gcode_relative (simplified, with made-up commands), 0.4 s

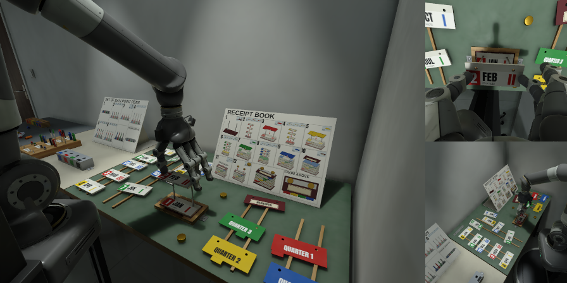R 277 -281 140, -1 -1 -100, -47 -88 1, 94, tips 0 -61 176, 30 95 176, 0 57 178, -30 95 176. Base. Camera -286 -435 449, 93 7 -35, 7 -100 -3

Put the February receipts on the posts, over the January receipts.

G91 G1 X-0.8 Y0.2 Z-6.0 A0.0 B0.0 C0.0 S78.6
